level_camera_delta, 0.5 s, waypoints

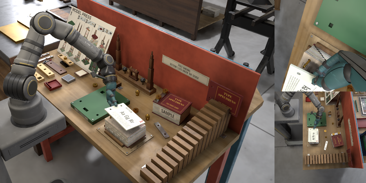R -75 776 927, 40 6 -91, -7 100 3, 0, tips 12 34 104, 19 43 105, 7 46 105. Base. Camera 1765, 2 60 80, 100 -3 0

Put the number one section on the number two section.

R499502500508497487500t507534480i497477487m498485491 B500500500
